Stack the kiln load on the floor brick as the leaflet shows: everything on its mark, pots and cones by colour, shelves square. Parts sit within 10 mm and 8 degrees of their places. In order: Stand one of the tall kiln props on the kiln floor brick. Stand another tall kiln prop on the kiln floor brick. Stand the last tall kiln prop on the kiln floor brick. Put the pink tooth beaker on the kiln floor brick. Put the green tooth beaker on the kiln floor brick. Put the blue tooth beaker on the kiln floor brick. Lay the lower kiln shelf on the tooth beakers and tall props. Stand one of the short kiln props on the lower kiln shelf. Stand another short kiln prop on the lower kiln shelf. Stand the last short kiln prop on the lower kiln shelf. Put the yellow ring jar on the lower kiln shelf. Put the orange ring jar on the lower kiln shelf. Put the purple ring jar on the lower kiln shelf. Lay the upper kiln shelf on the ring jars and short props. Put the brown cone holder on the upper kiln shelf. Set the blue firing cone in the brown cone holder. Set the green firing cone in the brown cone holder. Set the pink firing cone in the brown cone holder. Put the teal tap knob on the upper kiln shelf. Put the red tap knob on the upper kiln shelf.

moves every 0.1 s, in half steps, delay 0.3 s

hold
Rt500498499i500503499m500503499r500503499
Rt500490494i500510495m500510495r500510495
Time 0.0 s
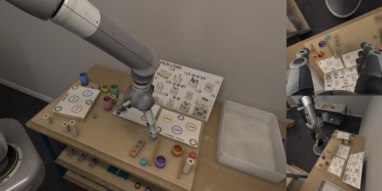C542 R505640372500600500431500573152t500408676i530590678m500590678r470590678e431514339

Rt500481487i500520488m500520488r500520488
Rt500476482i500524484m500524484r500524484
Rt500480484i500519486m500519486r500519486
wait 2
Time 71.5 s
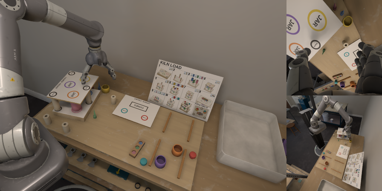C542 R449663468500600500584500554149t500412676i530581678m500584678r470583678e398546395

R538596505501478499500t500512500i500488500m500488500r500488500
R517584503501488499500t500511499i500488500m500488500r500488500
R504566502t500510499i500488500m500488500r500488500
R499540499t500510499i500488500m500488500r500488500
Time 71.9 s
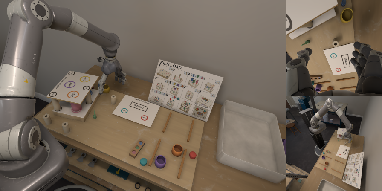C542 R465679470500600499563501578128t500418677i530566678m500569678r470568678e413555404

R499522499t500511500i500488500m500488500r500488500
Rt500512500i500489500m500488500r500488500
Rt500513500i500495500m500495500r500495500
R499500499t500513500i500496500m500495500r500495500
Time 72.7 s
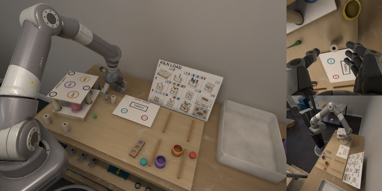C542 R467692470500600500560500580079t500443676i530544678m500546678r470545678e417563410

R500502500t500506500i500497500m500496500r500496500
R501522501t500511500i500495500m500495500r500495500
R501544501t500504500i500497500m500496500r500497500
R500552500t500505500m500496500e504530518
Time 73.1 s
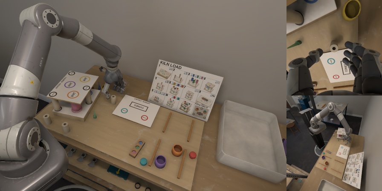C542 R467692470500600500560500580061t500455675i530538678m500539678r470539678e417563410

R499546501t500504500i500498500m500498500e502528517
R499526501t500513498i500494499m500494499r500494499e501516510
R500508500t500502500i500499500m500499500r500499500e501504501
Rm500501500e501498499
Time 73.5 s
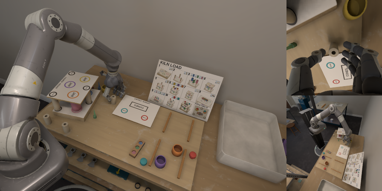C542 R467702471500600500560500580050t500462676i530535678m500535678r470535678e418569414

Rm500502501
R500500500
hold
Rt500507500i500493500m500493500r500493500
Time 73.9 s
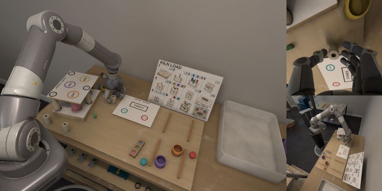C542 R467703471500600500560500580045t500465675i530533678m500534678r470534678e418569414

Rt500511501i500489501m500488500r500489501
Rt500511500i500489500m500488499r500489500
Rt500503500i500499500m500498500r500499500
Rt500509496i500498498m500497498r500498498
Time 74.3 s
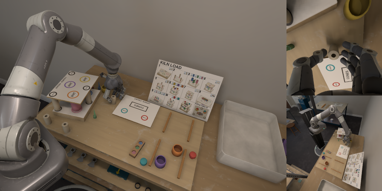C542 R467703471500600500560500580041t500467675i530531678m500531678r470531678e418569414

Rt500519492i500493497m500491496r500493497
Rt500525489i500489496m500486495r500489496
Rt500520491m500483494
Rt500518493i500492498m500476493r500492498
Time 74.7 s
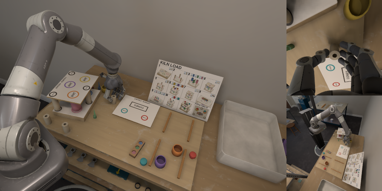C542 R467703471500600500560500580029t500474675i530524677m500527678r470524677e418569414

Rm500473492
Rm500472492
Rt500516494i500497500m500471491r500497500
Rt500515494
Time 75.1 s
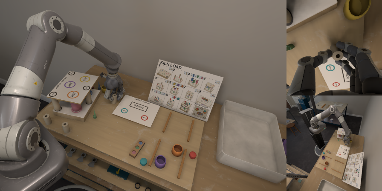C542 R467703471500600500560500580027t500482672i530512674m500532679r470512674e418569414

Rt500514496i500500501m500472492r500500501
Rt500512496m500477494
Rt500510497i500502501m500479495r500502501
Rt500508497i500504501m500481495r500504501
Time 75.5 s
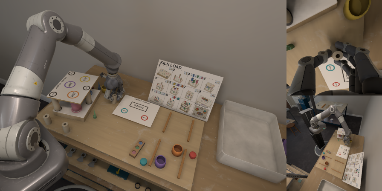C542 R467703471500600500560500580027t500481673i530510674m500531679r470510674e418569414

Rt500505499i500505502m500482496r500505502
Rt500503500i500505502m500484496r500505502
hold
R500494500t500504499i500503501r500503501
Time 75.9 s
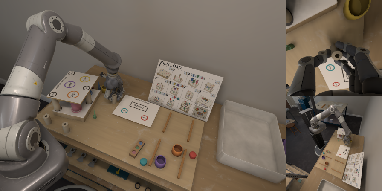C542 R467703471500600500560500580027t500479674i530513675m500530679r470514675e418569414

R500478500t500504499i500503501m500488497r500503501
R500454500t500503499m500489497
R497428497501498501500t500503499i500502500r500502500
R492406497500494500500i500502500m500490497r500502500
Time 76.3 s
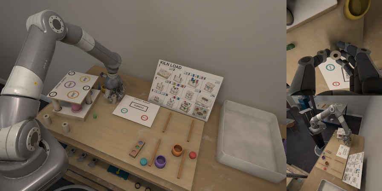C542 R467702471500600500560500580028t500476676i530517677m500528679r470517677e418569414

R483390494500490500500i500501500m500489497r500501500e477442458
R471386489499480501500t500507498i500499500m500488497r500499500e473438451
R454388486499470501500t500510496i500497499m500487496r500497499
R438402482499460499500t500511496m500487496
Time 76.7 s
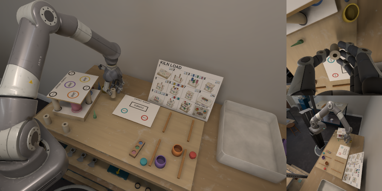C542 R466685470500600501557499582029t500475676i530519677m500527679r470519677e416560408

R423422477499448499500m500486496
R410440475497442500500t500510497
R409456474497440500500i500499500m500485496r500499500
R416474475499442501500
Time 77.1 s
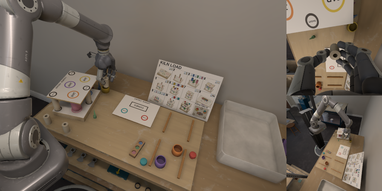C542 R454662467500600501535499594028t500476676i530517676m500527679r470517676e410545395

R427492479499450501500
R444508485499464501500
R466522491499478501500t500508497i500501500m500487496r500501500
R486526497t500507498
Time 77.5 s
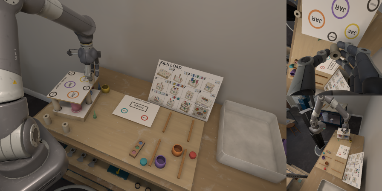C542 R435654461500600501491499600028t500476676i530516676m500527679r470516676e406535382

R497522497500498500500
R500510500m500486495
R500502500
hold
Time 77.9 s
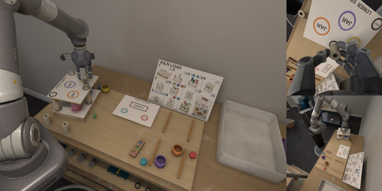C542 R429659460500600500477500597028t500476676i530517676m500527679r470517676e405534381

Rt500509497m500486496
hold
R500506497t500505498m500492498
R500516492504500502500t500501500m500499500
R500520492508500503500t500498500i500501500m500501500r500501500
